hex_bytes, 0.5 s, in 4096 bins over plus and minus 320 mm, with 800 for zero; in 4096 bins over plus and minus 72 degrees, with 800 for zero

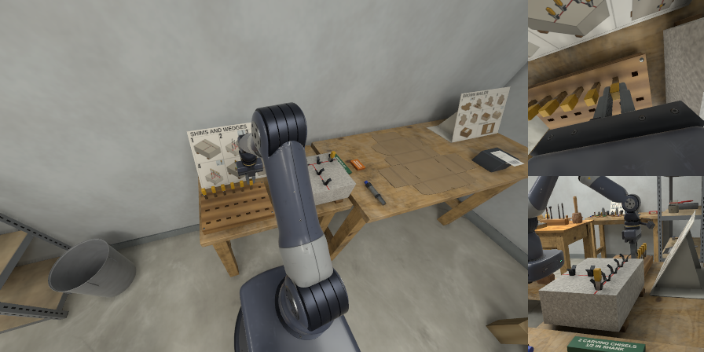R -63 638 554, 0 100 0, 96 0 27, 15. Base. Camera 699, 0 74 68, 100 0 0

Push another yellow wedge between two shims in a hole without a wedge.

802856610800800800FFF800800800
